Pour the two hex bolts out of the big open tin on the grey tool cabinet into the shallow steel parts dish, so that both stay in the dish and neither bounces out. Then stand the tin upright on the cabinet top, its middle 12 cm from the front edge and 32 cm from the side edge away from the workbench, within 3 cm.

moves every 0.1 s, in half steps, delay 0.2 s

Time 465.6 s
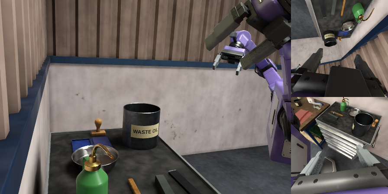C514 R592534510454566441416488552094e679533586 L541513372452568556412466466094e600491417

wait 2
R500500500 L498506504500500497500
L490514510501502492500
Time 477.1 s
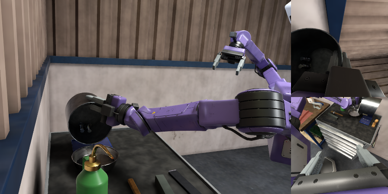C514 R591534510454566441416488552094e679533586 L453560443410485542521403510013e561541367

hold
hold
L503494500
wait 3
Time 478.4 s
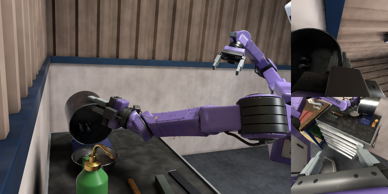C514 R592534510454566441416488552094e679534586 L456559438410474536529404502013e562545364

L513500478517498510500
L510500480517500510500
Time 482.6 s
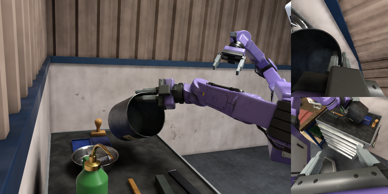C514 R592534510454566441416488552094e679533586 L495554447406523525496419559013e573539354

L515514517459508475500
L515518517459508475500
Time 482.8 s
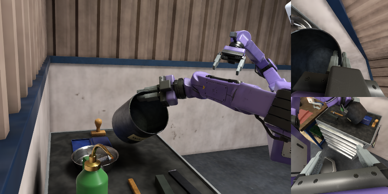C514 R592534510454566441416488553094e679533586 L497555449408533523491427568013e573535357

L512524513459508478500
L511530512459510478500
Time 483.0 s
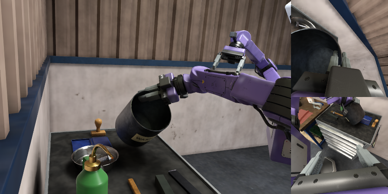C514 R592534510454566441416488552094e679533586 L498556450412542521488436576013e573530360

L512536509459510478500
L512542509458512476500
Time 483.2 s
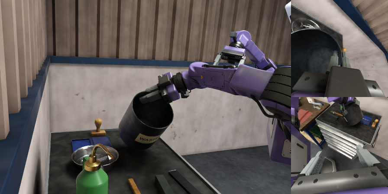C514 R592534510454566441416488553094e679533586 L499558451415550517486447584013e572526363

L512546506457512479500
L511550504456512480500
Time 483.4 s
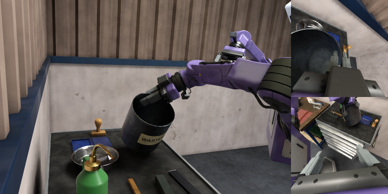C514 R592534510454566441416488553094e679533586 L500562452419557513485458590013e571523367

L511554502459512481500
L510556500463512483500
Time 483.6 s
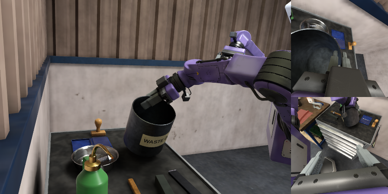C514 R592534510454566441416488553094e679533586 L501566453423564509487471595013e571520370

L510554500468510487500
L507550500473508490500
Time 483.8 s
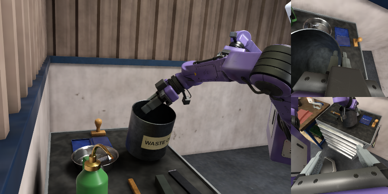C514 R592534510454566441416488553094e679533586 L501569453426567504488480597013e570519373

L506542498480506493500
L503534498486504495500
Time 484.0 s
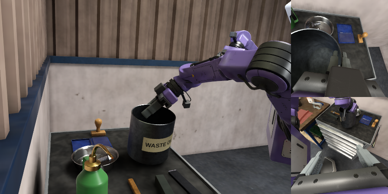C514 R592534510454566441416488553094e679533586 L502575453430571499491493599013e569517377

L503526498
L502518499496500498500
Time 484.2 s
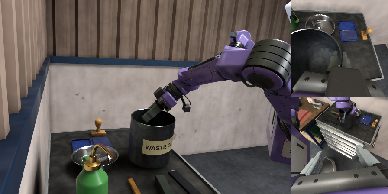C514 R592534510454566441416488553094e679533586 L503579453431572496493498600013e568517379

L502514499
L500510500
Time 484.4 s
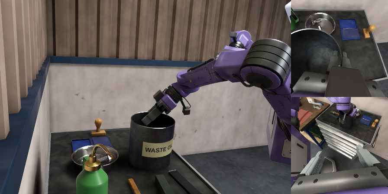C514 R592534510454566441416488552094e679533586 L503581453432573495494500600013e567517380

hold
hold
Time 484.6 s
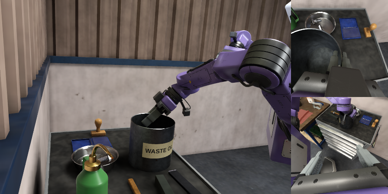C514 R592534510454566441416488552094e679533586 L503582453432573494493502600013e567516381

hold
L499500498500500500500
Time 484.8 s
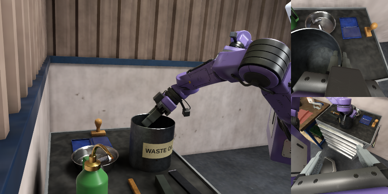C514 R592534510454566441416488553094e679533586 L503582453432573494493502600013e567516381

hold
hold
L500498500
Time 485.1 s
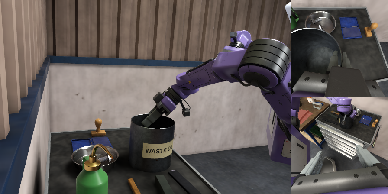C514 R592534510454566441416488552094e679533586 L503582453433574493493502600013e567516381

L500498500500500500500
hold
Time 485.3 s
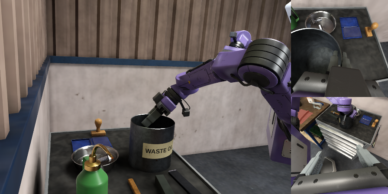C514 R592534510454566441416488552094e679533586 L503582453433574493493503600013e567516381

hold
hold
L500500500500500500530
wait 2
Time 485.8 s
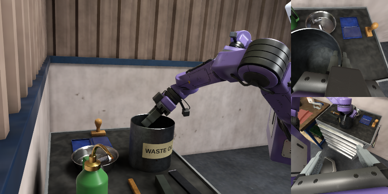C514 R592534510454566441416488552094e679533586 L503582453433574493493503600013e567516381

hold
hold
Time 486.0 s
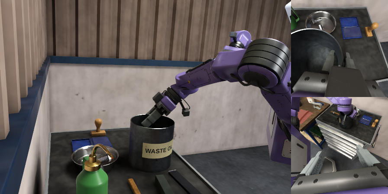C514 R592534510454566441416488552094e679533586 L503582453433574493493503600043e567516381

L500494500501500502500
L503484500504502502500
L506460501
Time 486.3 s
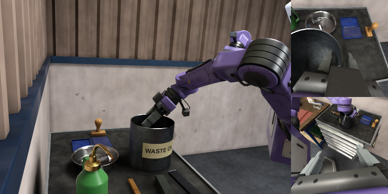C514 R592534510454566441416488552094e679533586 L503582453433574493493503600043e567516381

L511434502
L520414500
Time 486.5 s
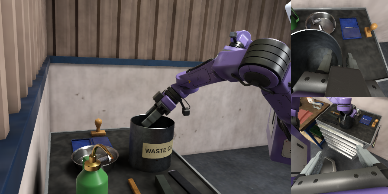C514 R592534510454566441416488552094e679533586 L503580453432573495494501600043e568516380

L531404502
L542408504
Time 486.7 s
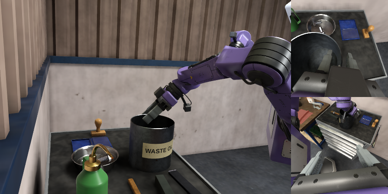C514 R592534510454566441416488552094e679533586 L504573453432573495494501600043e570514379

L548418504e524484489
L544438505e512498489
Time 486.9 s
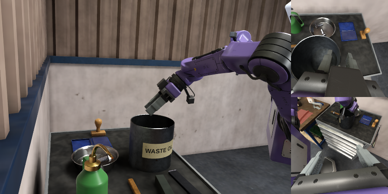C514 R592534510454566441416488552094e679533586 L507565453432573495494501600043e573512378

L534458502e500506490
L520478500e498506494
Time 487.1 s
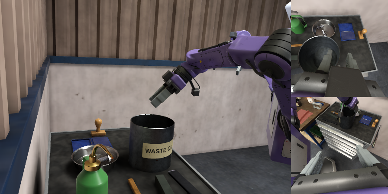C514 R592534510454566441416488552094e679533586 L511559454432573495494501600043e575511377

hold
L503498500
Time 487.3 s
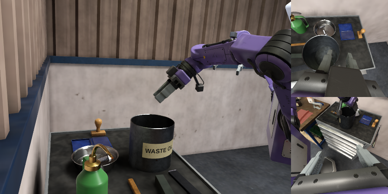C514 R592534510454566441416488552094e679534586 L513557454432573495494501600043e575511376

hold
hold
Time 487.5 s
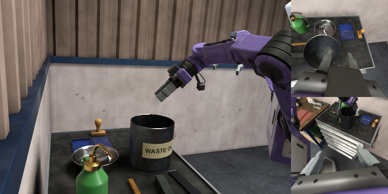C514 R592534510454566441416488552094e679533586 L514556454432573495494501600043e574512376

hold
hold
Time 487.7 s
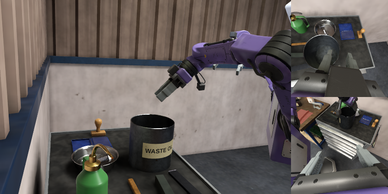C514 R592534510454566441416488552094e679533586 L514556454432573495494501600043e574512376

hold
hold
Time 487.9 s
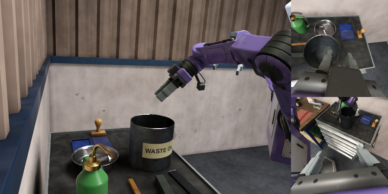C514 R592534510454566441416488552094e679533586 L514556454432573495494501600043e574512376

hold
hold
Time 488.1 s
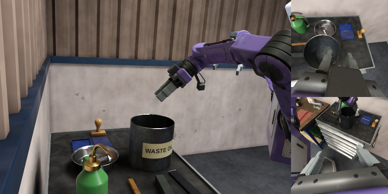C514 R592534510454566441416488552094e679533586 L514556454432573495494501600043e574512376

done
